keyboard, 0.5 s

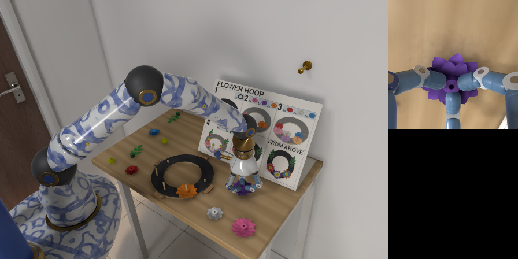R 104 749 744, 0 100 1, 86 0 50, 15, tips 0 -18 132, 12 7 132, -12 7 131. Base. Camera 777, -5 56 83, 100 8 0

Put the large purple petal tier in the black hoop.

> a103 r26 w8 x14
